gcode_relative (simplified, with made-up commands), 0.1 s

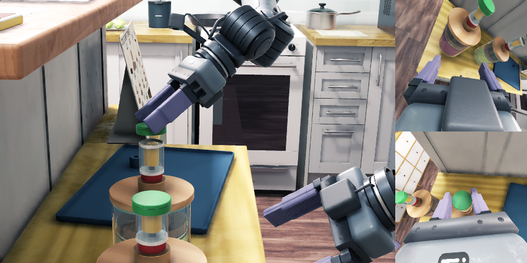R 417 34 269, 72 33 -61, 36 -93 -9, 46. L 234 281 183, 79 -21 -57, 5 -91 41, 94. Base. Camera 320 908 516, 3 -96 -29, -100 -3 1

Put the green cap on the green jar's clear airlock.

T1 G91 G1 X0.0 Y0.2 Z-2.5 A0.2 B0.0 C0.2 S42.7
